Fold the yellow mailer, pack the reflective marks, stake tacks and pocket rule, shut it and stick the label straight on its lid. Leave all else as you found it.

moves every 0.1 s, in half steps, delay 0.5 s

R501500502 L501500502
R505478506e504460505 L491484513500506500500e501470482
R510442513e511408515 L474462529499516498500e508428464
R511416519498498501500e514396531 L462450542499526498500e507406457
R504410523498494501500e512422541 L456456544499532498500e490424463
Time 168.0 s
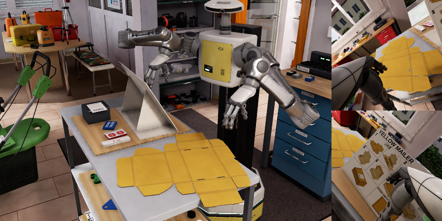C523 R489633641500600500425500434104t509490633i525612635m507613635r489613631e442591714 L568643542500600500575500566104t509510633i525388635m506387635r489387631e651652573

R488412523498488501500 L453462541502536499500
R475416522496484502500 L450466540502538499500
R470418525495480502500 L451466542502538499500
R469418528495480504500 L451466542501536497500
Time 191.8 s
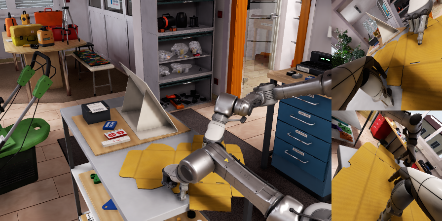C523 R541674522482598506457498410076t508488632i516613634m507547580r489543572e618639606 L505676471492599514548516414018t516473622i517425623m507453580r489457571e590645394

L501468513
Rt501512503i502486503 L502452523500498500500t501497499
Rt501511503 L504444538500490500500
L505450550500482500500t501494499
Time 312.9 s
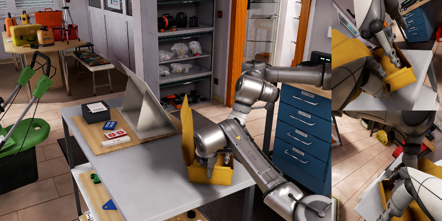C523 R561650492523596517422529444073t509490633i517612634m507547580r489543571e594605583 L534666485500600506497506400001t518461621i520436623m507452570r489454562e587640395

Lt504474489
Lt504474489
Lt504475488
Lt504475488
Lt504475488
Lt504475489
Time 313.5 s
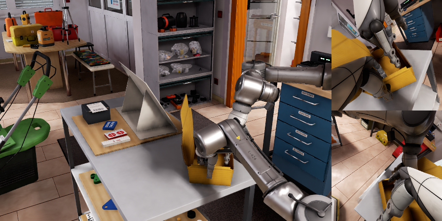C523 R561650492523596517422529444073t509490633i517612634m507547580r489543571e594605583 L534666485500600506497506400002t518461621i519436622m507451568r489454560e587640395

Lt504475489
Lt504475489
Lt504475489
Lt504475489
Lt504475489
Lt504475489
Lt504475489
Lt504475489
Lt504475489
Lt504475489
Lt504475489
Lt504475489
Lt504475489
Lt504475489
Lt504475489
Lt504475489
Lt504475489
Lt504475489
Lt504475489
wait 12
L503502501494500501500
L501498502489500501500
L501498502
Lt504475487
hold
hold
hold
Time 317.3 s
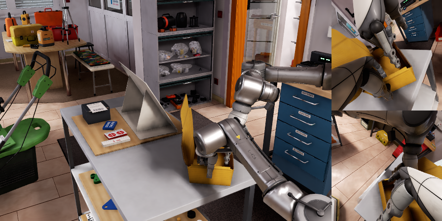C523 R561650492523596517422529444073t509490633i517612634m507547580r489543571e594605583 L534666485500600503497503400001t518461621i519436623m507451568r489454560e586640395

hold
L503498501
hold
L505498502
hold
L503498501
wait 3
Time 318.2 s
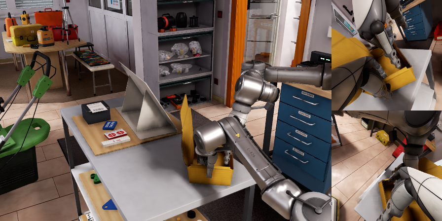C523 R561650492523596517422529444073t509490633i517612634m507547580r489543571e594604583 L534666485500600502497502400001t518461621i519436623m507451568r489454560e586639396

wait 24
R499500512496484506500
R493500523493470514500
R490502531492466517500
R492502530491466515500
R491502528491466515500
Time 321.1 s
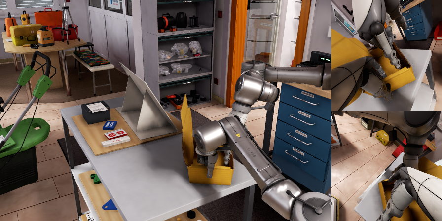C523 R561650492523596517422529444073t509490633i517612634m507547580r489543571e594605583 L534666485500600502497502400001t518461621i519436623m507451568r489454560e586639396

R491502528490466518500
R491502528490466518500
R492502530491466515500
R489502529491466515500
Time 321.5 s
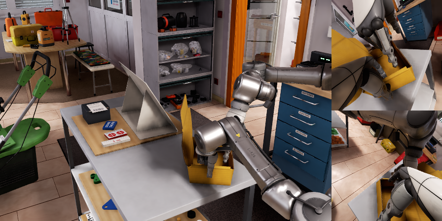C523 R558650497511598516433519428073t509490633i517612634m507547580r489543571e597607589 L534666485500600502497502400001t518461621i519436623m507451568r489454560e586639396

R489506529491466515500
R489512529491466515500
R492524526493468514500
R496548515496478511500
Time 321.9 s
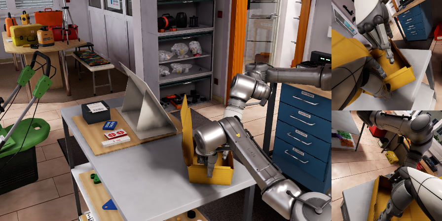C523 R555651502495599511452507412073t509490633i517612634m507547580r489543571e603610599 L534666485500600502497502400001t518461621i519436623m507451568r489454560e586639396

R499570503e509540500
R500582496
R500576491500500500500
R501548478
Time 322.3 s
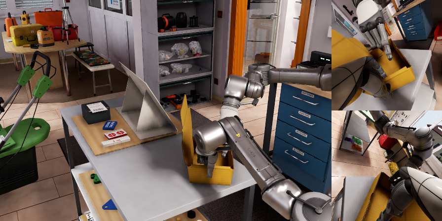C523 R552653508483598502475497403073t509490633i517612634m507547580r489543571e609613606 L534666485500600502497502400001t518461621i519436623m507451568r489454560e586639396

R498514466
R498500468
R499498474
R499498478
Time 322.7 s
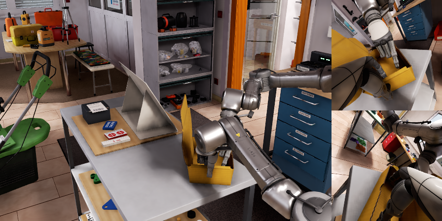C523 R551668509480598499482496402073t509490633i517612634m507547580r489543571e612621608 L534666485500600501497501400001t518460621i519436623m507451568r489454560e586638396

R499498478i500505499
R500500476i500508498
R498500477i500512496
R499502483i500516495
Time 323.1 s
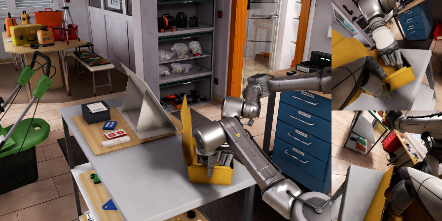C523 R550672503480598499482496402072t509490633i516609635m507547580r489543571e609626603 L534666485500600501497501400001t518460621i519436623m507451568r489454560e586638396

Ri500520493
Ri499523492
Ri499525491
Ri499527490 Lt504480491i503516490
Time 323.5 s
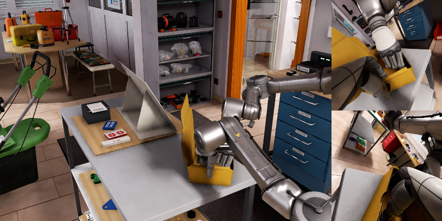C523 R550672499479598499483495402067t509490633i516600637m507547580r489543571e608627600 L534666484500600501497501400000t518460621i519437623m507451568r489454560e586638396

Ri499527489 L506496508t501492498i501505498
Ri499525489 L507498510t500499499i499499500
R500492496i499522489 L507498510t500499499i498498500
R501490497i498519490 L507500510i499497500
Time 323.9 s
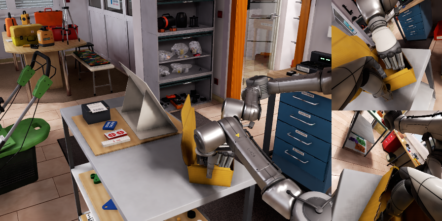C523 R549672498479598499483495402067t509490633i517600638m507547580r489543571e607627599 L534666484500600501497501400001t518461621i519438623m507451568r489454560e586638396

R501490497i498513493
R501490497i498509495 Lt500499500i499499501m499502512r500503511
R500488496i497507496 Lt500496499i500503499m499502511r500503510
R499490494i497505497 Lt501491498i501507498m500501507r500501505
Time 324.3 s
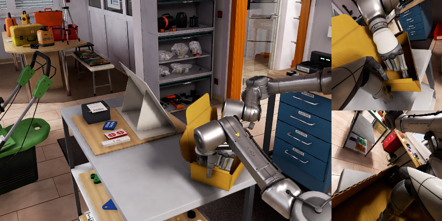C523 R550673498480598500483496402075t509490633i518615633m507547580r489543571e607627598 L534666485500600501497501400006t517467622i520439622m507451568r489454560e586638396

R500492496i497503498 Lt501487496i502510495m500499499r500500497
Ri497502498 Lt501488497i501507497m500500497r500500497
Ri497502499 Lt501490497i500505498m500500497r500500497
R500496500i498501499 Lt501491498i500504499m500500497r500499497
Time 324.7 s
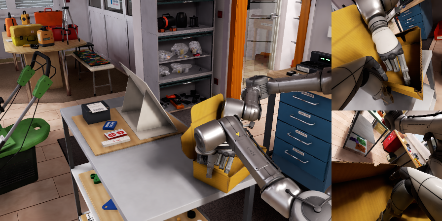C523 R550671497480598500483496402078t509490633i517621631m507547580r489543571e606626598 L534666486500600501497501400009t516469622i519436623m507453572r490456566e586638396

R501494502t500502501i499496502 Lt501492498i500503499m500500497
R508480507i500492503 Lt501492498m500499497r500499497
R517460514500504500500t501503501i501490504 Lt501492498i500502499r500499497
R525438517500508500500 Lt501492498
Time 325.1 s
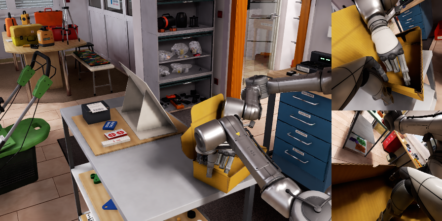C523 R550671497479598500483496402077t509490633i516619632m507547580r489543571e606626598 L534665486500600501497501400007t516469623i520438622m507453573r489456566e586638396

R532422516500514500500i500495501 Lt501492498m500499499r499499498
R536414517500518500500t500502500i500497501 Lt501491497i500504499
R540414519500520500500t500511502i500489502m500500498r500500498 L502502499499500498500t501489497i501505499
R549424526500522500500t500501500i500501500m499500500r500500501 L504502498500512500500t501488497i501507498
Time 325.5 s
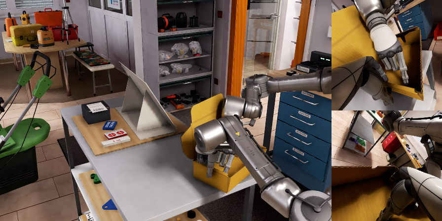C523 R550668497479598499482496402072t509492634i515614634m507547580r489543571e606625598 L534666486500600501497501400008t516469623i519438622m507453569r489455563e585638397

R557442533501524497500t499505501i500494501m500500499r500500499 L504500498500526500500t501487496i501508497
R541468523501516497500t499495499i500506499m500500501r500500501 L505498498500532500500t501488496
R516488510500506500500m500500501 L505498498500532500500t501489497
L503498497500532500500t500492498i501507497
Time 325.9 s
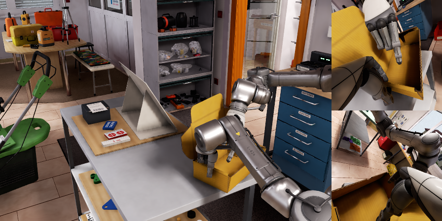C523 R557651501479598501472495404066t509494634i516607636m507547580r489543571e608618604 L535666486500600501497501400008t516469622i519438622m507451568r489454560e585638396

Rt500499499 L502496495500532500500t500494499i501506498
L503494497500532500500t500496499i501505498
R504498498 L505494496500534500500t500497499i501504499
L505496496500534500500t499499499i500502499r500500501
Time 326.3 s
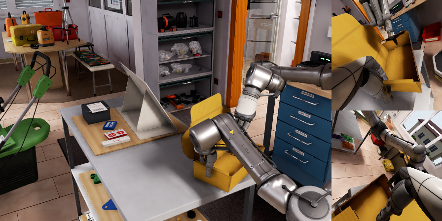C523 R566641506479598504459495409062t510497635i516604636m507547579r489543571e611611609 L535666485501600502478502402005t517465622i519438623m507451568r488454560e584637399

L505496498500530500500t499500500i500501500m500501502r501500502
L504496498498518501500t499500500m500501504r501501503
Lt499500500m500501505r500501504
L502498499r500501503
